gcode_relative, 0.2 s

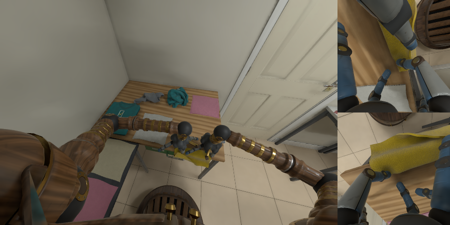R 494 -183 805, 13 6 -99, 88 45 14, 30, tips 0 -24 179, 145 0 158, 0 25 179, -146 0 157. L 481 9 805, 13 7 -99, -88 -46 -14, 29, tips 0 23 179, 146 0 158, 0 -25 179, -146 0 158. Base. Head 11 49. Camera 112 13 1593, 64 12 -76, 18 -98 0

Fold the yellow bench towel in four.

T1 G91 G1 X-13.7 Y-1.7 Z-0.3 A0.0 B0.2 C-2.1 S35.7
T1 M100 (thumb) 0.0 -1.0 0.3
T2 G91 G1 X-5.0 Y-1.4 Z0.1 A-0.1 B0.0 C-2.5 S37.7
T2 M100 (thumb) 0.0 1.1 -0.3
